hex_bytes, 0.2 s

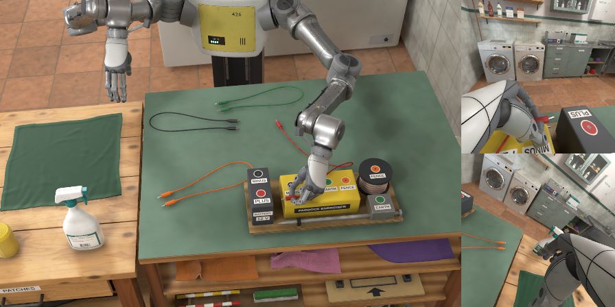R -376 1163 1342, 0 100 0, -14 0 -99, 104, tips 9 -10 133, 25 112 135, 7 113 135, -11 113 131. L 124 1355 1030, -60 79 -12, -18 1 98, 0, tips 18 -42 122, 19 -64 123, 7 -49 68, -11 -46 60. Base. Camera 1459, -3 74 67, 100 4 0

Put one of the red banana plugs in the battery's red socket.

80080080080080080000080080080080080080080080080080080080088F80275E82C70F90FFFF800800800800800800800800800800800800800800800
